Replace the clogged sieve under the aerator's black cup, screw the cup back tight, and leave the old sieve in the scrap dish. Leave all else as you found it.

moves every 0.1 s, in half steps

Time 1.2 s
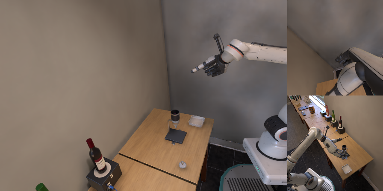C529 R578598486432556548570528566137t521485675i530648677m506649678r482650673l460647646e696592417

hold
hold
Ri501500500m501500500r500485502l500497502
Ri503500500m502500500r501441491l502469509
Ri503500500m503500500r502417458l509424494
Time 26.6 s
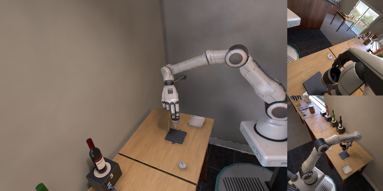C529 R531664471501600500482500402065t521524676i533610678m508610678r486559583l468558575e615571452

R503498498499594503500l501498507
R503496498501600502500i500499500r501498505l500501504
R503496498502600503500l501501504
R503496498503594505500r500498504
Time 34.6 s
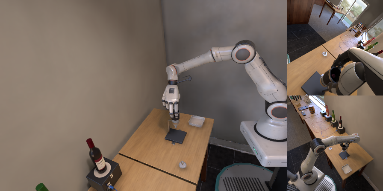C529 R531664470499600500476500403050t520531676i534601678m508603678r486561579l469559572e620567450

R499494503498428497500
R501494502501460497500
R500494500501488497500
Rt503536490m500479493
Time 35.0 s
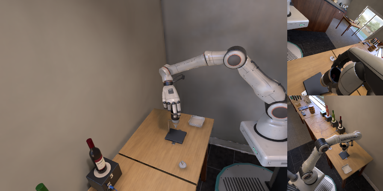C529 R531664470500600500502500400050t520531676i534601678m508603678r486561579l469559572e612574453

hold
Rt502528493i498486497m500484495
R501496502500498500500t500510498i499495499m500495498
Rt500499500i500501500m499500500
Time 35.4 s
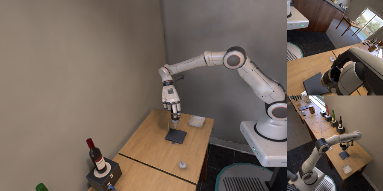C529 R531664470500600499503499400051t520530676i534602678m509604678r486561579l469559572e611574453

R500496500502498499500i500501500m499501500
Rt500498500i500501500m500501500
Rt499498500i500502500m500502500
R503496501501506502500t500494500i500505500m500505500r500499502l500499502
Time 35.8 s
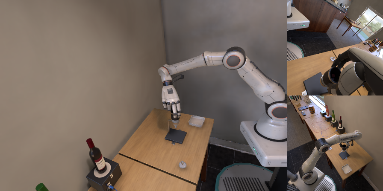C529 R531664470501600500503500400057t520527676i534604678m508606678r486561579l469559572e611574453

R503496501499532503500i499507500m500506500
R504498500498562501500t501497500i499504500m501503500r500497509l501497507
R504498500500584500500m501500500r500498506l501499504
R503498498501598502500t501500500l501498508
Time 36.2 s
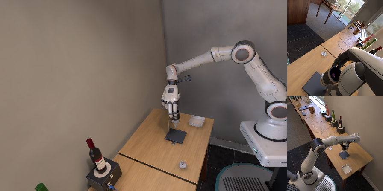C529 R531664471502600500455501411066t520523676i533610678m509610678r486558587l469557578e620567450

R503496498500600504500m500499500r500500503l501499506
R503496498500598504500
R503496498502590503500r500500503l501500502
R503498498502580503500r500500503l501500501
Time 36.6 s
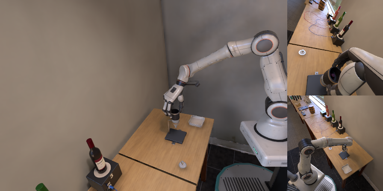C529 R531664470501600499408501462065t521523676i533609678m509609678r486558590l470556584e637557440

R502498499502570503500r500500503
R502498499504560503500r500500503
R503498498504552503500
R503498498503544501500
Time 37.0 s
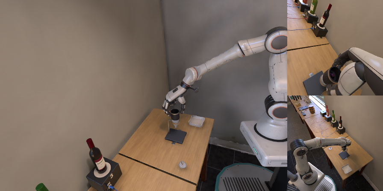C529 R531664470500600499400500505065t521523676i533609678m509609678r486558594l470556584e646554432

R502498499503540501500
R500498500503536501500
R502498499503534501500
R501498497500532500500
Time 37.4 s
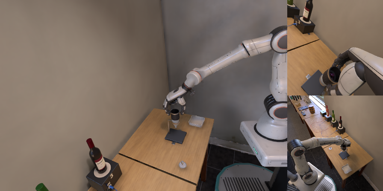C529 R531664471500600499405500532065t521523676i533609678m509609678r486558594l470556584e649553429

R502498499500532500500
R502500499502534499500
R502500499502534499500
R500498500502536499500
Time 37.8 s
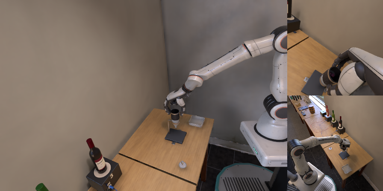C529 R531664470500600499417501555065t521523676i533609678m509609678r486558594l470556584e650553428

R500498500502540499500
R502500499502548499500
R503500501502560499500
R501498502503568501500
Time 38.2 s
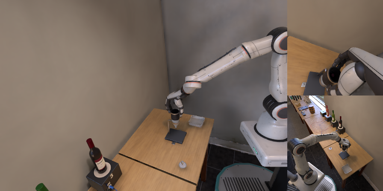C529 R531663470499600499445501584065t521523676i533609678m509609678r486558594l470556584e646553427

R500498500502578499500
R500500500501586497500
R500502500501592497500
R502502499501598497500
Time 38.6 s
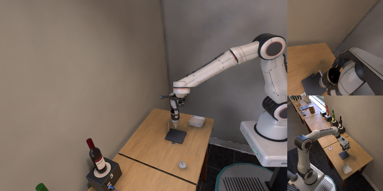C529 R531663471498600500509500600065t521523676i533609678m509609678r486558594l470556584e631557427

R501502497498600497500
R501502497498600497500
R502502499498602497500
R503504498497602499500
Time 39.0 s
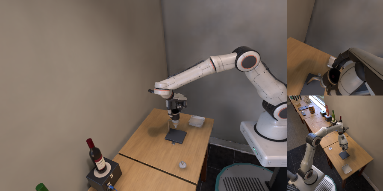C529 R531663471499600501576500565065t521523676i533609678m509609678r486558594l470556584e610569430

R503504498497602499500
R503502498496604497500
R502504499495596498500
R500504500496582500500
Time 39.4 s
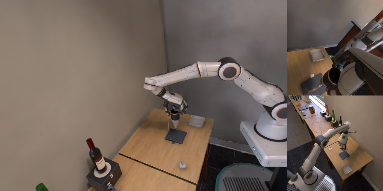C529 R531664471500600502600500497065t521523676i533609678m509609678r486558594l470556584e597582438

R502500499497560502500
R503500498497526502500
hold
hold
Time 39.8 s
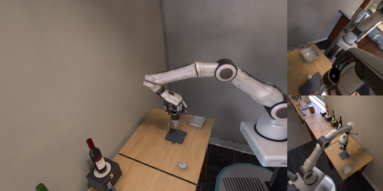C529 R531664470500600501598500478065t521523676i533609678m509609678r486558594l470556584e596585443

hold
Rt500505500i500495500m500495500
R502498499500502500500
Ri500495500m500495500
R503498501500498500500t500499500i500495500m500495500
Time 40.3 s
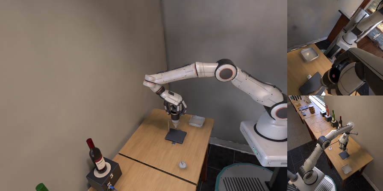C529 R531664470500600500597500477057t521527676i533604678m509604678r486558594l470556584e596585443

R503498501500494500500i500495500m500495500
R502498499500488500500i500494500m500500499
R502498499500464500500t501514498i500494498m500494498r500500498l500500499
R503498501500436500500t502528495i499487497m499488496r500500496l500500496
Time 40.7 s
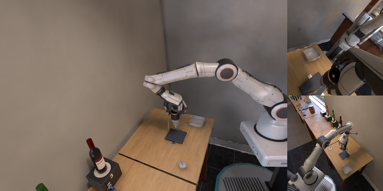C529 R531664470500600500600500491054t521527676i534601678m509602677r486558593l470556584e596584441

R503498501500416500500t503539490i498482495m499482494r500500496l501501496
R503496501502402499500r500500496l501501496
R503496501502398499500t503539489i498480495m500482494r500500496l501501496
R503496501503398501500r500501496
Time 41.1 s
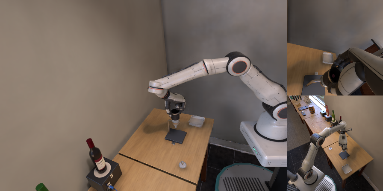C529 R531664470500600499582500557050t521529676i534600678m508600677r486557588l470557579e605573432

R504496500503398501500r500501496l500501497
R504496500503396501500r500501496l500501497
R503496501503398501500
R503496501503400501500r499501496l500501497
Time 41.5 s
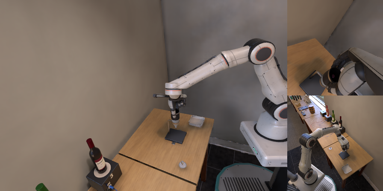C529 R530664470500600499519501598050t522529676i534600678m509600677r486558583l470558575e625560427

R505496502501402502500
R505496502501404502500
R505496502501412502500r500502499l500501499
R505498502501424502500
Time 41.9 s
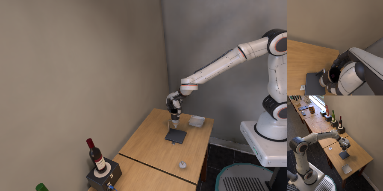C529 R530664470501600499450501587050t523529676i535600678m509600677r486559580l469559573e643554427

R507498501501434502500
R507498501499444503500
R505498502498454501500t501537490
R505498502498462501500
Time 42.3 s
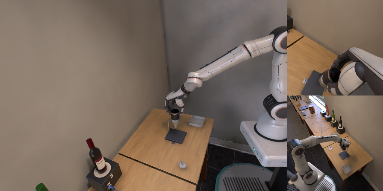C529 R530663470501600500418501557050t523530676i535601678m509601677r486561580l469560572e649553428

R505498502499464503500
R505498502501466502500
R505498502500468500500
R505498502498468501500
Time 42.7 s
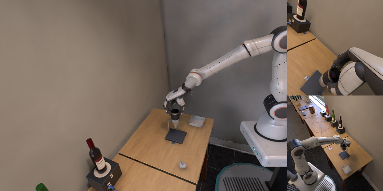C529 R530663470501600501406500534050t523530676i535601678m509601677r486561580l469560572e649553429

R505498502498466501500
R505498502498464501500
R505498502498462501500
R505498502498458501500t500537490
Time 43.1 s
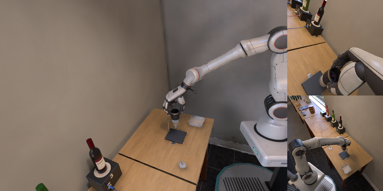C529 R530663470500600501400500507050t522530676i535601678m509601678r486561580l469560572e647553431

R505498502497452499500
R505498502499444498500
R504498503500436500500
R504498503498428501500
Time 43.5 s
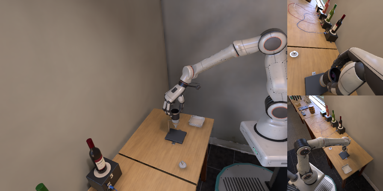C529 R530663470500600501406500466050t521530676i535601678m509601678r486561580l469560572e641555437

R504498503497418499500
R504498503498408497500
R504496503498402497500
R504496503498400497500
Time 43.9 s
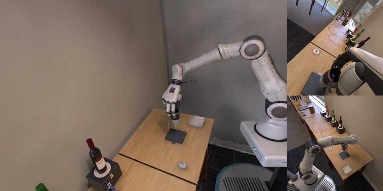C529 R531663470499600501448501415050t521530676i535600678m509601678r486561580l469560572e626563447

R502496503498410497500
R502498503498424497500
R501496502498454497500
R501492502501482497500
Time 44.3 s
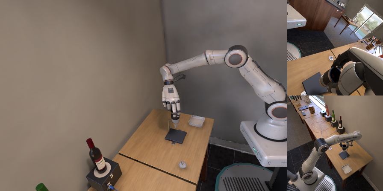C529 R531663470499600500500500400050t520530676i535600678m509601678r486561580l469560572e613573452

R503490501
hold
R502498499499500498500
hold
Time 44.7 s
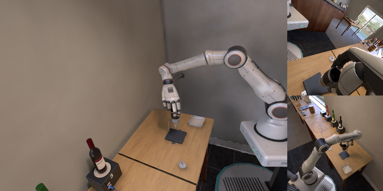C529 R531662470500600500502500400050t520530676i535600678m509601678r486561580l469560572e612573452

hold
R503480501
R502462499500502500500
R501444497500508500500t503538489m500481493r500501499
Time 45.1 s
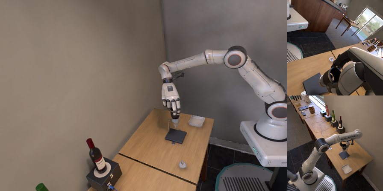C529 R531658471500600500501500400050t520530676i535600678m509601678r486561580l469560572e613573452

R497436490500516500500
R484450475500526500500
R474476457500534500500
R467496449500538500500
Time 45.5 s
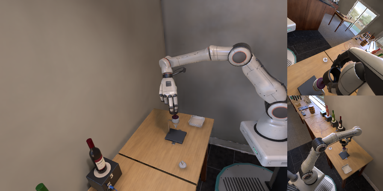C529 R527648466501600500483500401050t520530676i535600678m509601678r486561579l469560572e616569449

R468504451501538502500
R470508455499538503500
R471508456499538503500
R472508458500538504500t504538489i496480495
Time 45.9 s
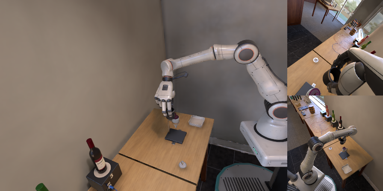C529 R520650456502600500456501410050t520530676i535600678m509601678r486561579l469560572e620565444

R472510458500538504500
R475514459500538504500
R477520462500538504500
R480526468502538503500
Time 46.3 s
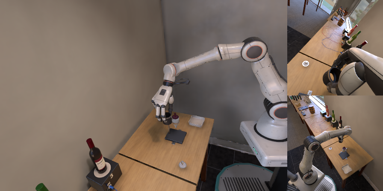C529 R513653447501600500432500427050t521530676i534600678m509601677r486561579l469560572e624562438

R483532473501538502500
R486536476499538503500
R487538477500538504500
R489540481502538503500
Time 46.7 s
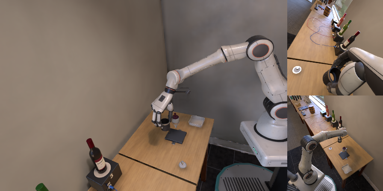C529 R509661442501600499414501449050t521529676i534600678m509601677r486561579l469560572e627560434

R490542483501538502500
R492544486501538502500
R493544488502538503500
R496546489502538503500
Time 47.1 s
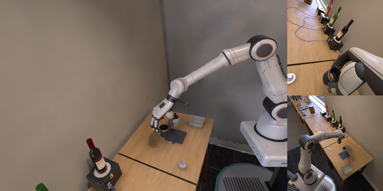C529 R507671439501600499403501476050t521529676i534600678m509601677r486561579l469560572e627559431

R497546490503536501500
R498544492503534501500
R499538494501530502500
R500534496501526502500
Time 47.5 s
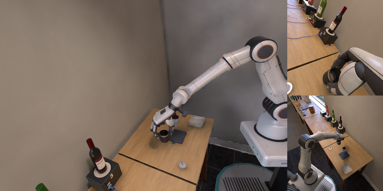C529 R506680437501600499400501502050t521530676i534600678m509601677r486561579l469560572e625560429

R500532496503524501500
R498528497503522501500
R501526497501520502500
R502528499501518502500
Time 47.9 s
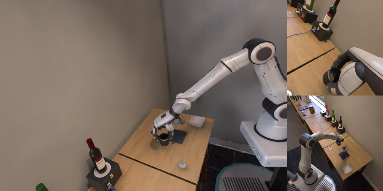C529 R505687436500600499402500518050t521530676i534600678m509601677r486561579l469560572e622561427

R502528499502520499500
R499528498502522499500
R500532500501524502500
R500538500501526502500
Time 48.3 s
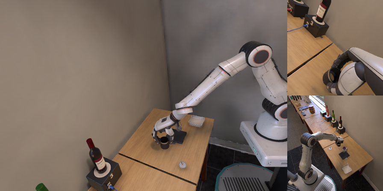C529 R505694435501600500406501534050t521530676i534600678m509601677r486561579l469560572e618564425

R500544500501528502500
R499552498501532502500
R499550498501528502500
R500542500501518502500
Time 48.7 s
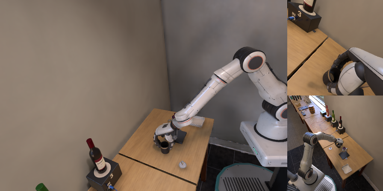C529 R505705435500600500415500553050t521530676i534600678m509601677r486561579l469560572e610569423

R503530501500508500500
R503520501
R503510501
hold
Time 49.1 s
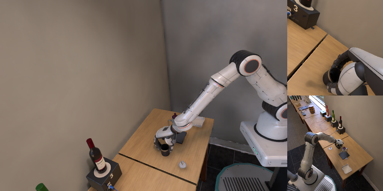C529 R505710435500600500417500556050t521530676i534601678m509601677r486561579l469560572e607571422

hold
Rt502523495i498488498m500488497
Rt500504500i500498500m500498500
Rt500499500i500501500m500501500
Rt500499500i500501500m500501500
Rt500499500i500502500m500502500
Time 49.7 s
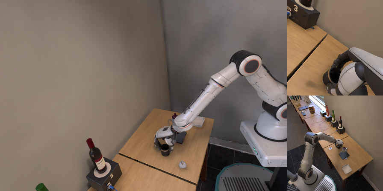C529 R505710435500600500417500556055t521527677i534603678m509602678r486561579l469560572e607571422

Rt500498500i500502500m500502500
Rt500495500i500507500m500507500r500498503l501498503
Rt500496500r500498505l500498505
R501498502t500498500m500504500r500496506l501497508
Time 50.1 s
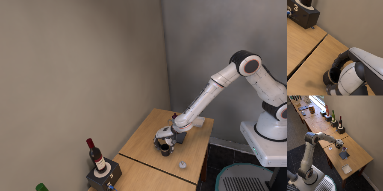C529 R505710435500600500417500556065t521523677i534609678m509609678r486559583l469558576e607571422

Ri500501500r500498508
Rt500501500r500500506l500500504
Rr500501505l501500502
Rr500500503l501500502
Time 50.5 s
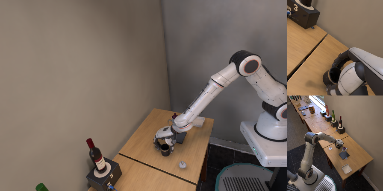C529 R505710435500600500417500556065t521523677i534610678m509609678r486558591l469556582e607571422

R503496501r500500503l501500502
R503490501r500499502l500500502
R503472501l500499502
R503450501500504500500
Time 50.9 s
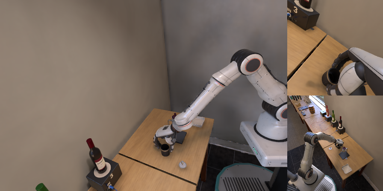C529 R505706435500600500418500557065t521523677i534610678m509609678r486557593l469556584e609570422

R503424501498510501500
R503406501497516502500
R505400504496526505500
R507406505494532506500
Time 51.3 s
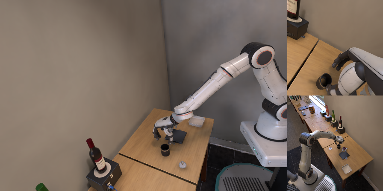C529 R505687436496600498427499569065t521523677i534610678m509609678r486557594l469555585e618563421

R510412506492536507500
R512418509492536507500
R513420511494536506500
R517424514494536506500
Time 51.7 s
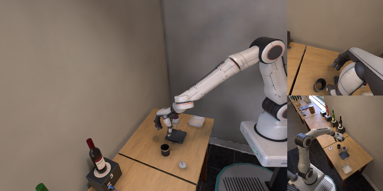C529 R507669438490599494448500586065t521523677i534610678m509609678r486557594l469555585e627559421

R518426515495536507500
R522430520497536506500
R528436526497536506500
R534444532498534508500
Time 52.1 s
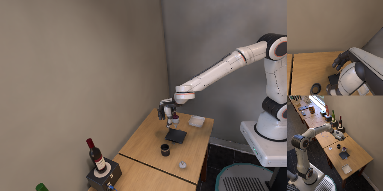C529 R511655442482598495473500596065t521523677i534610678m509609678r486557593l469555585e633557421

R541454541498534508500
R547466547498536508500
R552482553499536507500
R557496558500538509500
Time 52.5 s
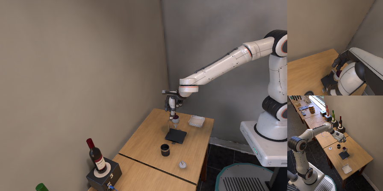C529 R521649453474597499499500600065t521523677i534610678m509609678r486557593l469555585e640554422

R560504558502538508500
R560508558502536508500
R558516559502534508500
R550524552503530505500
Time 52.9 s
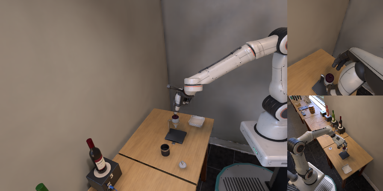C529 R533651465468594508525501597065t521524677i534610678m509609678r486557593l469555585e646553424

R532534533502524503500
R514532513501514502500
R506518503502506499500
R504504503
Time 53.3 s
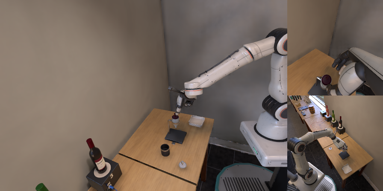C529 R536656468468594511533500594065t521524677i534610678m509609678r486557593l469555585e644553424

hold
hold
R497510502t500505500i500495500m500496500
R490522503i500494500m500495500
R487532505t500505500i500494500m500495500
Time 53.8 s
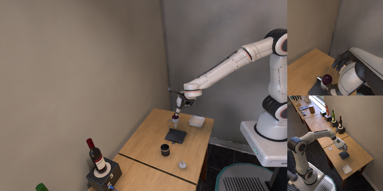C529 R535659468468594511533500594058t521527677i534605678m509606678r486557593l469555585e642554424

R485534506t500504500i500494500m500495500
R487530505t500504500i500494500m500495500
R491522505t500504500i500494500m500495500
R497512504t500504500i500494500m500495500
